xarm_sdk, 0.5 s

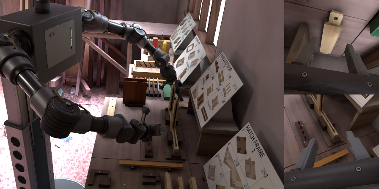R 607 -7 249, 19 87 -46, 93 -1 37, 56. L 578 643 80, 50 18 -85, -34 94 0, 54. Base. Camera 878 -1045 1015, -28 83 -49, 93 36 7
right.set_servo_cartesian([607.0, -7.4, 248.7, 141.5, -53.8, 122.2])
right.set_gripper_position(436)
left.set_servo_cartesian([578.0, 643.2, 79.5, 180.0, 31.9, -160.0])
left.set_gripper_position(418)
base.move(0.0, 0.0, 0.0)

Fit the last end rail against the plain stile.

right.set_servo_cartesian([607.6, -7.3, 248.5, 141.6, -53.8, 122.1])
left.set_servo_cartesian([595.0, 648.6, 21.0, 179.9, 31.7, -160.0])
